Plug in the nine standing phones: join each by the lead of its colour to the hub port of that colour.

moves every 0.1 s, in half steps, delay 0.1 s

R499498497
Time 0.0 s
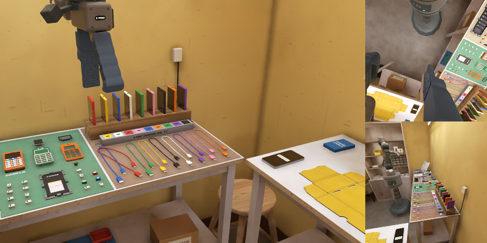C523 R458550415499600500443499582090e400465342

B501499501
B505497504
B511495509
R501498498 B517492515
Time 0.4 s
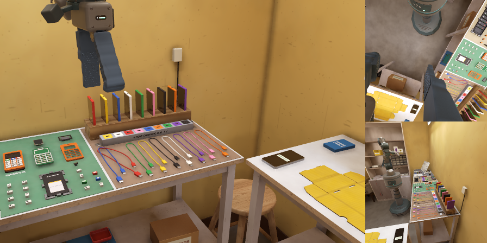C523 R459550416499600500443499582090e403465343

B523490520
B528487524
B534485528
B538482533
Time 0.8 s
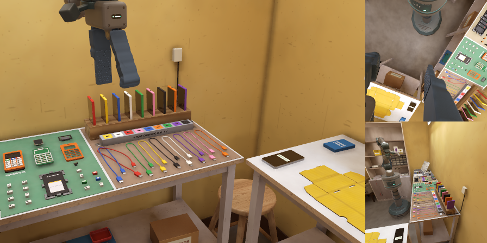C523 R465550423499600500437499578090e413465346

B543480537
B548478541
B553477544
B557476548
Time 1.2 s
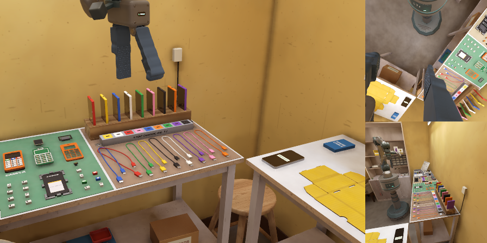C523 R474550435499600500429499570090e431465353

B560474551
B563472554
B566471556
B569471558
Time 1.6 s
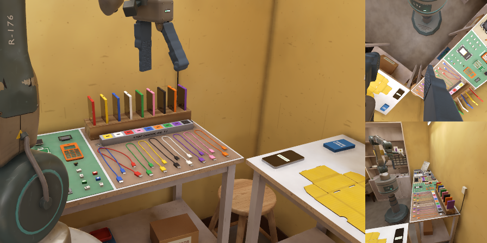C523 R484550453499600500419499559090e454465366

B571470559
B572470560
B572469561
B573469562
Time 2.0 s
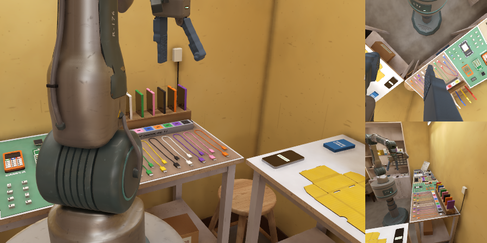C523 R492550475499600500411499545090e477465384

B573469562
B573470561
B571470560
B570470559
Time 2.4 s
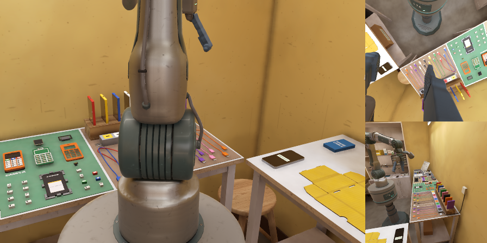C523 R496550499499600500404499529090e497465406

B568471558
B566472556
B563473553
B559474550
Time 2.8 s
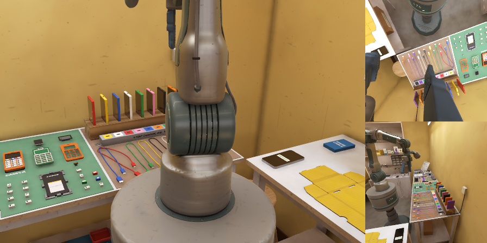C523 R496550520499600499401499513090e511465429

B555475547
B551477544
B547479540
B543481536
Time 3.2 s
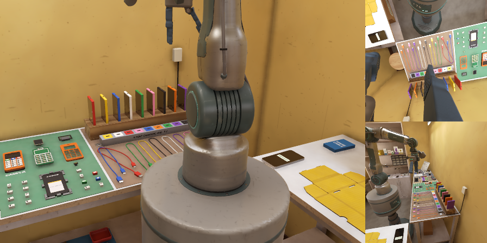C523 R494550537499600499400499500090e521465449

B538483532
B532485528
B527488523
B521490518
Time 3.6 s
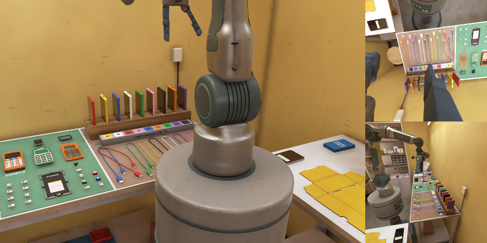C523 R491550548499600499400499492090e525465462

B516493513
B510495508
hold
hold
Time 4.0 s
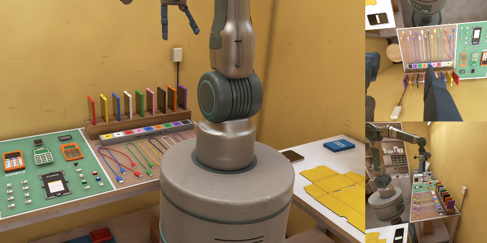C523 R490550552499600499401499490090e526465467

hold
hold
hold
E502502
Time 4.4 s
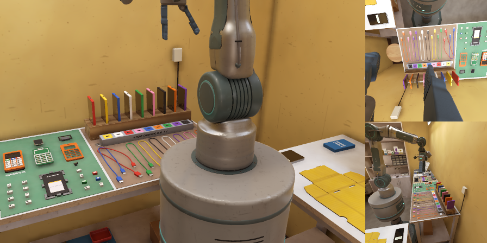C523 R490550552499600499401499490090e526465467

E515519
E539549
E568583
E589609
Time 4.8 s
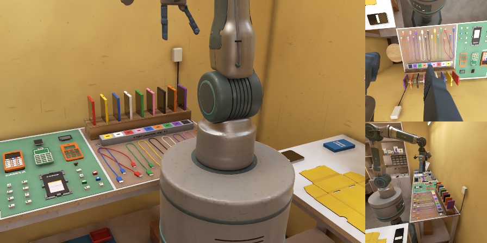C523 R490550552499600499401499490090e526465467

E596618
E586606
E561575
hold
